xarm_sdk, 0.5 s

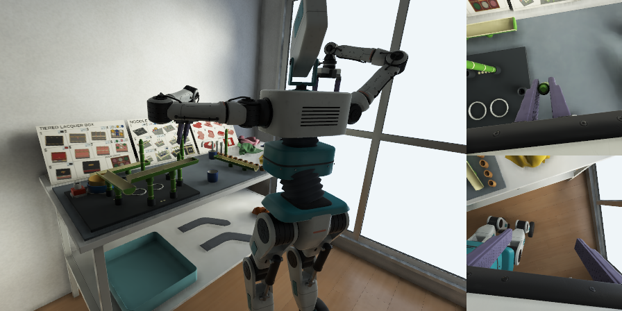R 300 -322 1225, 0 0 -100, 0 -100 0, 128. L 440 432 1004, 31 14 -94, 42 -91 0, 19. Base. Camera -771 600 1285, 90 -34 -28, -34 -94 3
right.set_servo_cartesian([300.0, -322.5, 1224.6, -179.9, 0.0, -0.1])
right.set_gripper_position(850)
left.set_servo_cartesian([439.9, 432.3, 1003.8, 179.7, -20.1, 25.1])
left.set_gripper_position(125)
base.move(0.0, 0.0, 0.0)

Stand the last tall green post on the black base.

right.set_servo_cartesian([300.0, -322.5, 1224.6, -180.0, 0.0, -0.1])
left.set_servo_cartesian([392.7, 506.6, 979.2, 179.9, -19.9, 25.1])
left.set_gripper_position(0)
